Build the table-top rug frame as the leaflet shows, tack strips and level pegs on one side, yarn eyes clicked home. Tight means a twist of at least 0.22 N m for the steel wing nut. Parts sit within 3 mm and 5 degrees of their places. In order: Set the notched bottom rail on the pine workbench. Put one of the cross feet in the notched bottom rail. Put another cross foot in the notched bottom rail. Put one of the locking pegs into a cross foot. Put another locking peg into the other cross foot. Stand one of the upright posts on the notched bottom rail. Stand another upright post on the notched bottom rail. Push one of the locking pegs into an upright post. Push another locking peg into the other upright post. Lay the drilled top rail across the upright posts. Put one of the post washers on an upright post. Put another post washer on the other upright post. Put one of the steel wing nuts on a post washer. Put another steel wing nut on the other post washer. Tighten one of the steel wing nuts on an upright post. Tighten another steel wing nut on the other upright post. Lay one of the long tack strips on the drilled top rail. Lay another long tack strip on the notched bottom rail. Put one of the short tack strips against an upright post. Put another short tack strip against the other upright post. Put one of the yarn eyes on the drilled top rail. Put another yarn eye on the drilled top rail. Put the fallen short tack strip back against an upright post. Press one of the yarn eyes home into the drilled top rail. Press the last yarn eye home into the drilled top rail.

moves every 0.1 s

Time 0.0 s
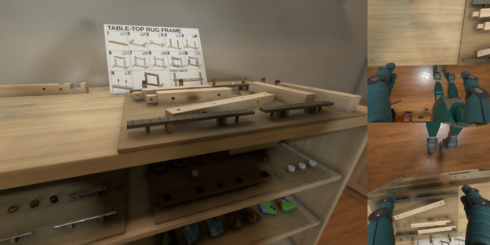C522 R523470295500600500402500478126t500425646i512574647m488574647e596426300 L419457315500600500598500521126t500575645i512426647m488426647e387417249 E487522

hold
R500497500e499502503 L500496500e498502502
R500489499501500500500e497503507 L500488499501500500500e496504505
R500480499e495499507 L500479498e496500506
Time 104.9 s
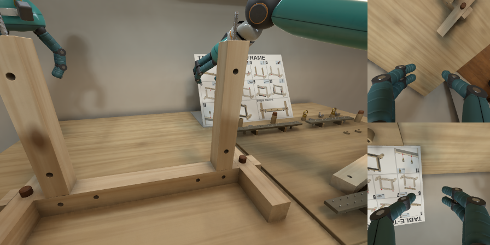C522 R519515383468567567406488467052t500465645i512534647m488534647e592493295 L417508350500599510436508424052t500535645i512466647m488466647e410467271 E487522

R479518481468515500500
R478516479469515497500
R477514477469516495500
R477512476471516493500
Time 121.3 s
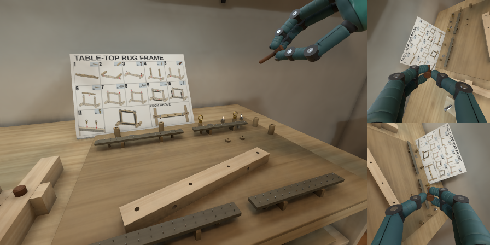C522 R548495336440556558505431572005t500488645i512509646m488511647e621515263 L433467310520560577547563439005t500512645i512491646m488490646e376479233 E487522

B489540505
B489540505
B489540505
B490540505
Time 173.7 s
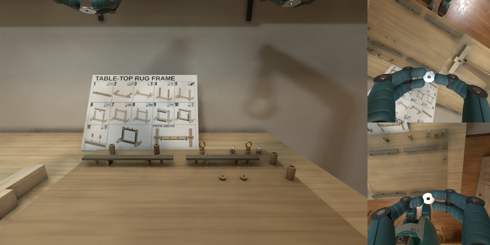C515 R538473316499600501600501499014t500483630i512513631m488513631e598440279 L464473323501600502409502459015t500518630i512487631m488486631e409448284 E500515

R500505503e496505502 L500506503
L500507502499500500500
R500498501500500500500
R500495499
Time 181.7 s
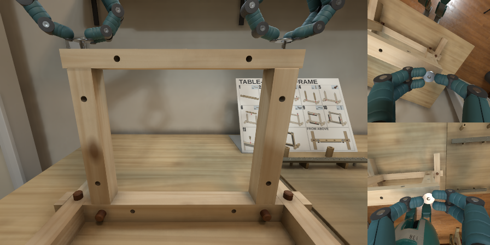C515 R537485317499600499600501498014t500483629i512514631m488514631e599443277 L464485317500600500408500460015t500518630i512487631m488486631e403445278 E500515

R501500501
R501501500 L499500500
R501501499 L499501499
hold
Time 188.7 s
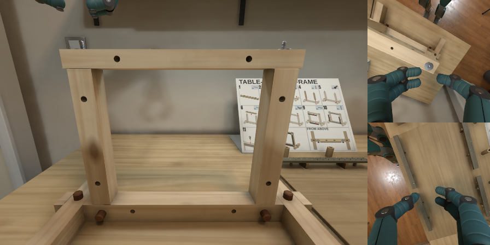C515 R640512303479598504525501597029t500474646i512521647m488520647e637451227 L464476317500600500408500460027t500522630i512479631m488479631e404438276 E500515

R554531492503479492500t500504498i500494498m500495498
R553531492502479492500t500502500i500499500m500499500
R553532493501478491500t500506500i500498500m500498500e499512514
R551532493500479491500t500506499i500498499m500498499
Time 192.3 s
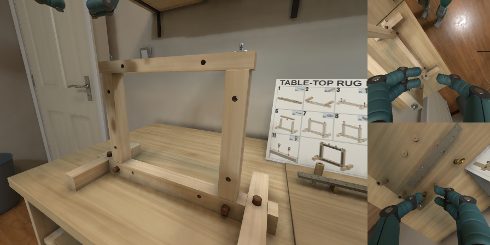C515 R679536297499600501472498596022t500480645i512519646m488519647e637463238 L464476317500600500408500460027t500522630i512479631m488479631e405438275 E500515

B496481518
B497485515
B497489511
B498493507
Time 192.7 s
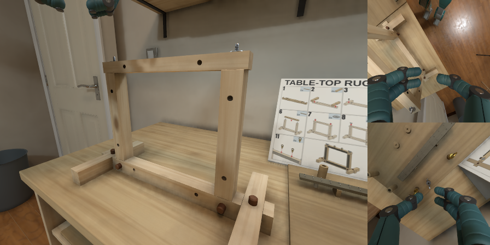C515 R679536297499600501472498596022t500480645i512519646m488519647e636463237 L464476317500600500408500460027t500522630i512479631m488479631e404438275 E500515

B499496504
hold
hold
hold
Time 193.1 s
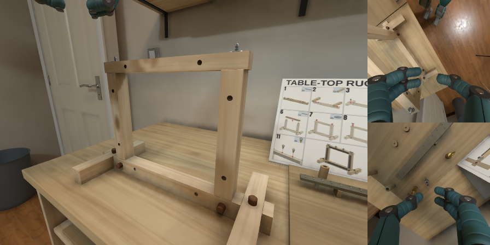C515 R679536297499600501472498596022t500480645i512519646m488519647e636463237 L464476317500600500408500460027t500522630i512479631m488479631e404438276 E500515

hold
hold
R500515496
R500529493
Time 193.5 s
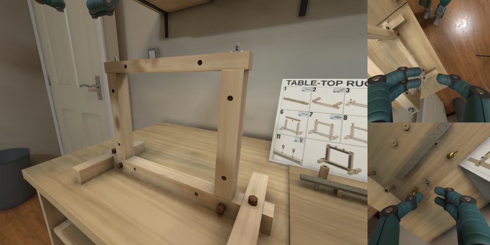C515 R679538297499600501472498596022t500480645i512519646m488519647e637463237 L464476317500600500408500460027t500522630i512479631m488479631e405438276 E500515

R500534492
R500531493500501500500
R500520495
hold
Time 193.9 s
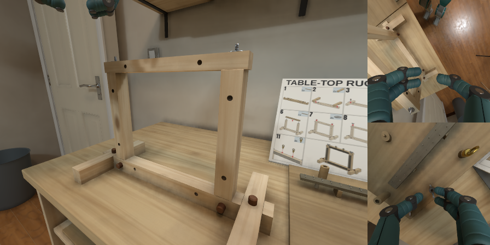C515 R679551294499600501473499596022t500480645i512519646m488519647e637468236 L464476317500600500408500460027t500522630i512479631m488479631e404438276 E500515

hold
hold
R500507502
R501514505501500501500
R501516504
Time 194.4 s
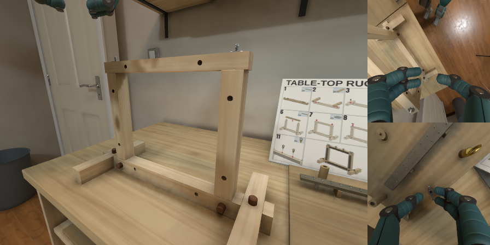C515 R679554295498600502473498596022t500480645i512519646m488519647e637471238 L464476317500600500408500460027t500522630i512479631m488479631e405438276 E500515

R501513502
R500510500
R500507500
R500504500
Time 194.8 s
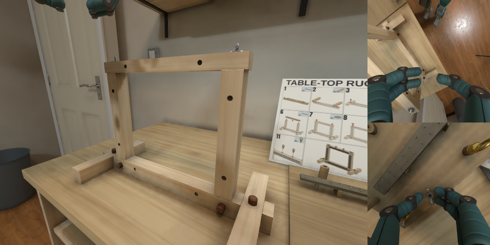C515 R679559295498600502473497596022t500480645i512519646m488519647e636474240 L464476317500600500408500460027t500522630i512479631m488479631e404438276 E500515

hold
hold
Rt500504500i500496500m500495500
hold
Rt500504500i500496500m500495500
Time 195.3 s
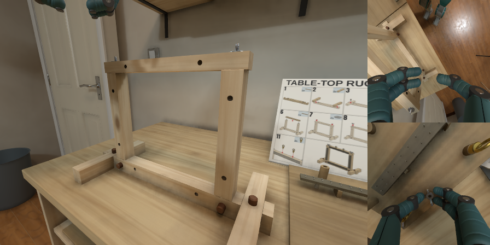C515 R679559295498600502473497596015t500483645i512516646m488515647e636474240 L464476317500600500408500460027t500522630i512479631m488479631e405438276 E500515

Rt500504500i500496500m500495500
Rt500504500i500496500m500495500
Rt500504500i500496500
Rt500501500i500501500m500499499
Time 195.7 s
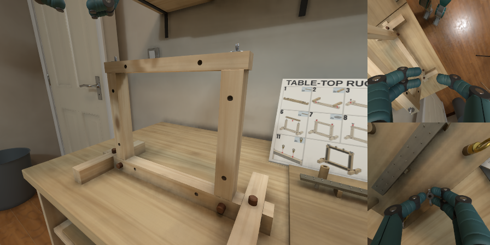C515 R679559295498600502473497596009t500487645i512513647m488512647e636474239 L464476317500600500408500460027t500522630i512479631m488479631e405438276 E500515

Rt500502499i500499500m500497499
R500501501i500499499
R500501504t500503499i500497499m500496499
R501500506
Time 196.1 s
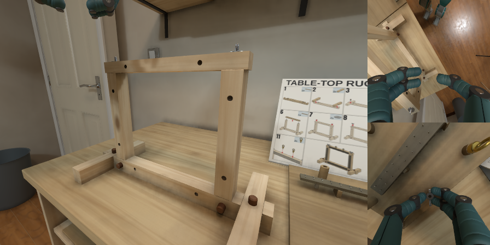C515 R679559296498600502473497596008t500487645i512512646m488511647e636474240 L464476317500600500408500460027t500522630i512479631m488479631e405438276 E500515

R501500507
hold
R500500502
hold
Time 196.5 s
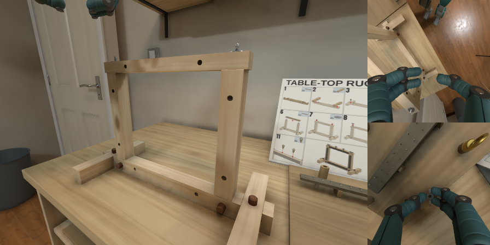C515 R679559298498600502473497596008t500487645i512512646m488511647e635476242 L464476317500600500408500460027t500522630i512479631m488479631e405438276 E500515

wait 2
Rt500501500i500499500m500499500
Rt500499500i500499500m500499500
Rt500498500i500502500m500502500
Rt500497500i500503500m500503500
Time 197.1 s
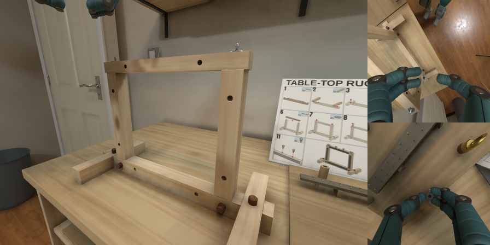C515 R679559298498600502473497596009t500486645i512512646m488512647e635476242 L464476317500600500408500460027t500522630i512479631m488479631e404438276 E500515

Rt500496500i500505500m500505500
Rt500495500i500505500m500506500
Rt500495500m500505500
hold
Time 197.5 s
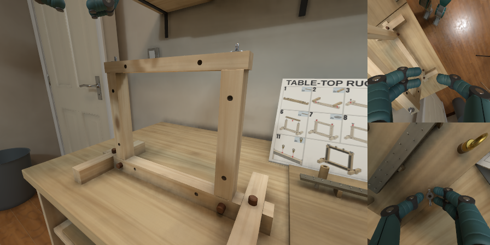C515 R679559298498600502473497596020t500481645i512518646m488517647e635476242 L464476317500600500408500460027t500522630i512479631m488479631e404438276 E500515

Rt500499500
hold
R500497500
R500492499
R500488499
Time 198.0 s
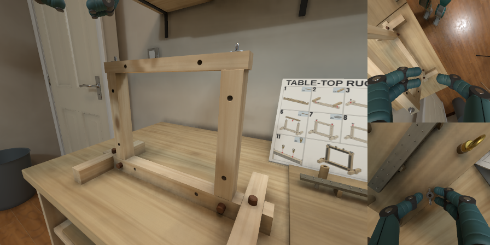C515 R679557298498600502473497596022t500480645i512518646m488519647e635475242 L464476317500600500408500460027t500522630i512479631m488479631e404438276 E500515

R500486500
R500489500
R500495500
hold
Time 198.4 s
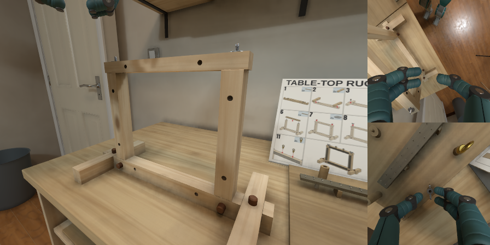C515 R679553297498600502473497596022t500480645i512518646m488519647e636472240 L464476317500600500408500460027t500522630i512479631m488479631e405438276 E500515

hold
hold
Lt500506506i500494506m500494506
Lt500522515i500478515m500478515
Lt500537516i500459516m500460516
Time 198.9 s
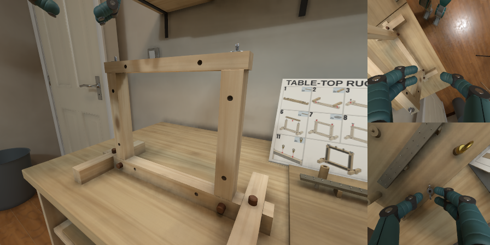C515 R679553298498600502473497596022t500480645i512518646m488519647e636472241 L464476317500600500408500460055t500536641i512465643m488464643e404438276 E500515

Lt500540509i500456508m500456508
Lt500530501
Lt500517498i500485498m500485498
hold
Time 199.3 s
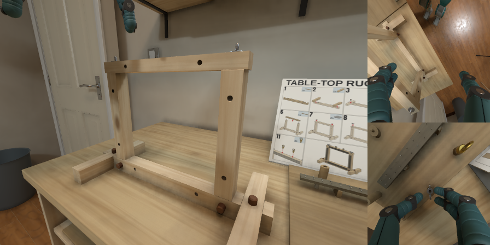C515 R679553298498600502473497596022t500480645i512518646m488519647e636472241 L464476317500600500408500460126t500573646i512427647m488427647e404438276 E500515

hold
R500498500502501500500t500502500i500499500m500498500 Lt500496500i500505500m500504500
R500495499504502501500t500503499i500498500m500497499 Lt500488500i500512500m500512500
Rt500502500i500499500m500498500 Lt500488500i500512500m500512500
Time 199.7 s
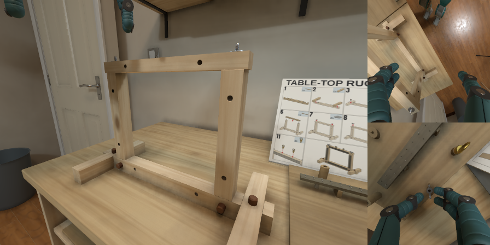C515 R679552297498600505475494597020t500481645i512518646m488517647e636471238 L464476317500600500408500460120t500569646i512432647m488432647e404438276 E500515

Rt500502499i500498499m500497499 Lt500490500i500511500m500511500
Rt500499500i500501500m500501500 Lt500493500i500511500m500511500
Rt500500501i500500501m500501500 Li500511500m500511500
Lt500495500i500511500m500511500
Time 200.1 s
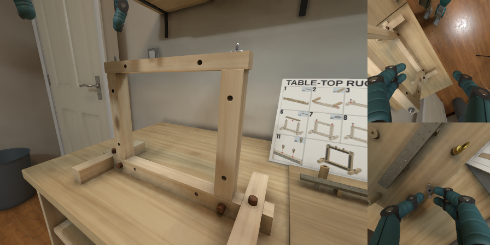C515 R679552297497600506475494597019t500482645i512517647m488517646e636471238 L464476317500600500408500460092t500557646i512448647m488448647e404438276 E500515

R500500500501500500500 Lt500494500i500511500m500511500
Lt500493500i500512500m500511500
Lt500492500i500512500m500511500
R500500500 Lt500491500i500512500m500512500
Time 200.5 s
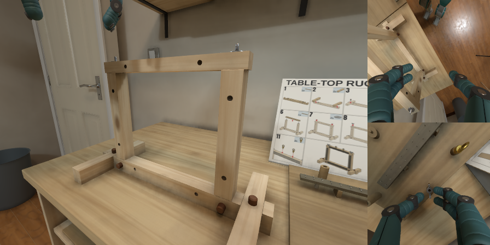C515 R679552297497600507475493597018t500482646i512517647m488517646e637470238 L464476317500600500408500460070t500549646i512462647m488461647e404438276 E500515

Lt500491500i500512500m500512500
Lt500491500i500512500m500512500
Lt500491500i500512500m500513500
Lt500489500i500512500m500513500
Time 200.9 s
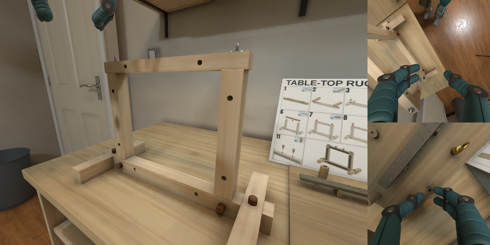C515 R679552297497600507475493597018t500482646i512517647m488517646e637470238 L464476317500600500408500460045t500538646i512476647m488476647e404438276 E500515

Lt500488499i500506499m500506499
Lt500487499i500505499m500505499
Lt500487500i500503500
Lt500499500i500502500m500503500
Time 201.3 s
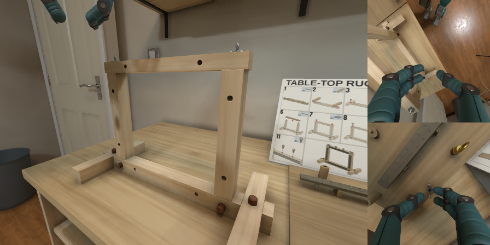C515 R679552297497600507475493597018t500482646i512517647m488517646e637470238 L464476317500600500408500460023t500523646i512483646m488482646e404438276 E500515

Lt500497498i500505499m500506499
R500501500 Lt500498499i500501500m500499500
R500507501500499500500 Lt500493499i500502500m500501500
R500514501499498500500 Lt500494499i500502499m500501499
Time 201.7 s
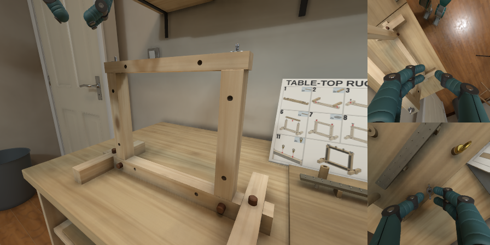C515 R679554298497600506474493596018t500482646i512517647m488517646e637471238 L464476317500600500408500460018t500519644i512485646m488484646e405438276 E500515

R500516501499498500500 Lt500500501i500499501m500499501
R500513500 Lt500500501i500501500m500501500
R500509500 Li500497501m500499501
R500507500 Li500498500
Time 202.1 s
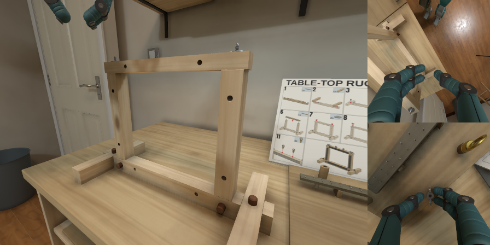C515 R679559298497600506473494596018t500482646i512517647m488517646e636475240 L464476317500600500408500460017t500518645i512484647m488484646e405438276 E500515

hold
hold
Rt500499500
hold
Rt500503500i500495499m500496500
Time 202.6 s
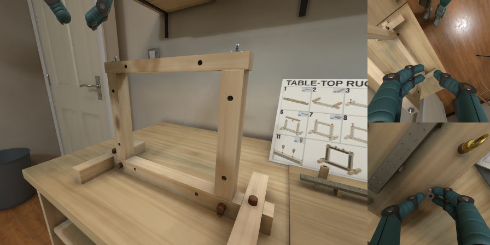C515 R680559297497600505473494596017t500483645i512517647m488517646e636476240 L464476317500600500408500460018t500518645i512483646m488484647e405438276 E500515

Ri500494499
Rt500504501i500494500m500495500
Rt500504500i500495500m500495500
Rt500504500i500495500m500495500
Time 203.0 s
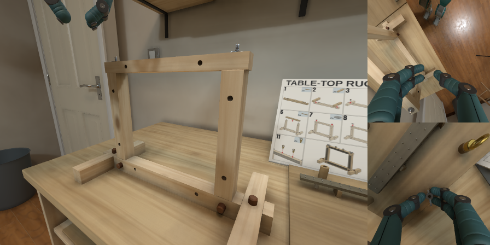C515 R680559297497600505473494596010t500485646i512511647m488512647e636476240 L464476317500600500408500460018t500518645i512483646m488484647e405438276 E500515

R499504502t500501500i500494500m500498500
Rt500502499i500499499m500499499
Rt500506498i500498498m500497498
Rt500509496i500496497m500494497
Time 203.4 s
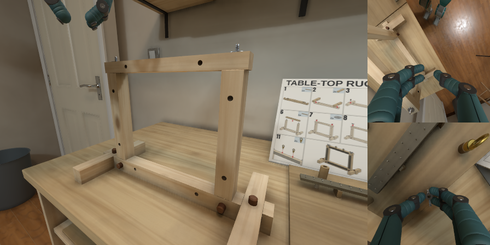C515 R680559297498600505473494596008t500485645i512509646m488511646e636476241 L464476317500600500408500460018t500518645i512483646m488484647e405438276 E500515

Rt500509497i500495498
hold
R499501501
R499497501
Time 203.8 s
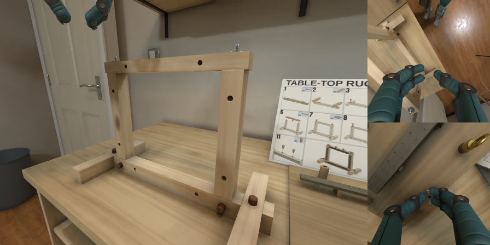C515 R680559297497600505473494596006t500487645i512509646m488511646e636475240 L464476317500600500408500460018t500518645i512483646m488484647e405438276 E500515

R499487501e501487497
R500474500t500505498i500497499m500496499
R500462499
R500455499
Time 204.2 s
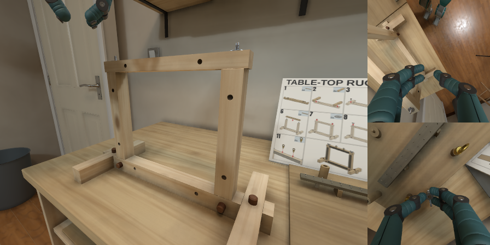C515 R679548298497600506473494596006t500487645i512509646m488512646e637468238 L464475317500600500408500460018t500518645i512483646m488483647e404438276 E500515

R500456499m500495498
R500464499
R499479500
hold
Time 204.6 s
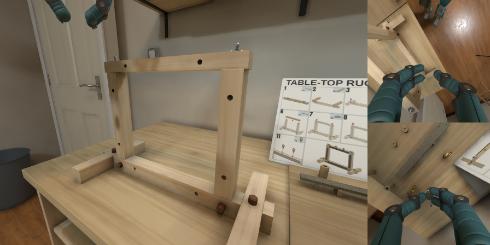C515 R679533297497600506473494596006t500487645i512509646m488511646e637461235 L464475317500600500408500460018t500518645i512483646m488484647e405438276 E500515

hold
hold
hold
B500500499
B498497493
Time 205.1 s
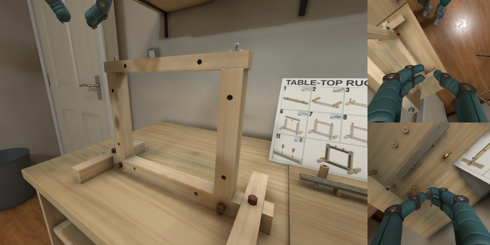C515 R679533297497600506473494596006t500487645i512509646m488511646e637461235 L464476317500600500408500460018t500518645i512483646m488483647e404438276 E500515

B494492482
B490486468
B486480455
B483476445
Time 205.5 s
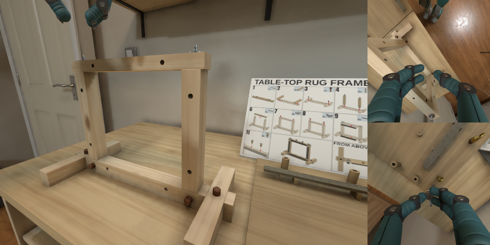C516 R679533297497600506473494596006t500487645i512509646m488511646e635461238 L464476317500600500408500460018t500518645i512483646m488484647e402438275 E500515

B480472437
B478470430
B476468426
B475468425
